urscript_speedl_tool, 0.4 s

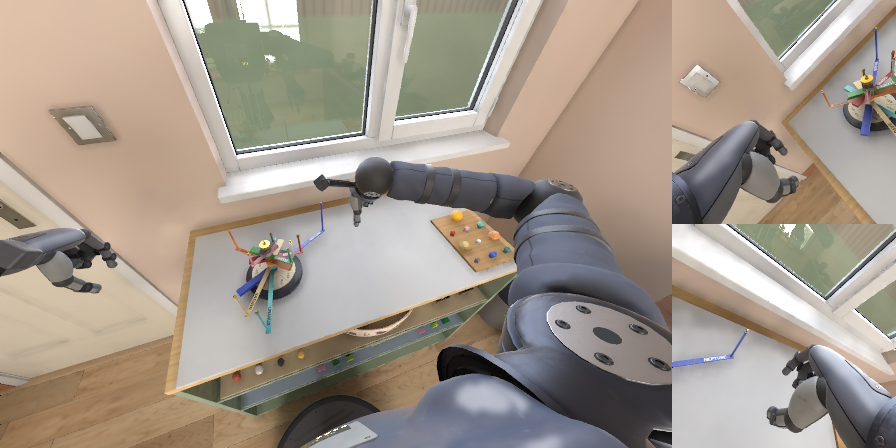R 55 435 463, 0 100 1, -1 -1 100, 33, tips 15 13 124, 15 80 125, 6 43 74, -10 40 66, -22 39 60. L -423 353 216, 0 100 2, 11 2 -99, 20, tips 15 -22 125, 15 -72 126, 6 -43 74, -10 -40 66, -21 -39 60. Base. Head -26 46. Camera 623, 0 72 70, 100 0 0

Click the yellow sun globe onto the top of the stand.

speedl(in_tool([-0.221, 0.075, 0.040, 0.00, -0.01, 0.32]), a=5) # right
rq_move(166) # right
set_thumb([0.000, 0.000, 0.000]) # right
set_index([0.000, 0.000, 0.000]) # right
set_middle([0.000, 0.000, 0.000]) # right
set_ring([0.000, 0.000, 0.000]) # right
set_little([0.000, 0.000, 0.000]) # right
speedl(in_tool([0.000, 0.000, 0.000, 0.00, 0.00, 0.00]), a=5) # left
rq_move(201) # left
set_thumb([0.000, 0.000, 0.000]) # left
set_index([0.000, 0.000, 0.000]) # left
set_middle([0.000, 0.000, 0.000]) # left
set_ring([0.000, 0.000, 0.000]) # left
set_little([0.000, 0.000, 0.000]) # left
set_base([0.000, 0.000, 0.000])
set_head([0.00, 0.00])
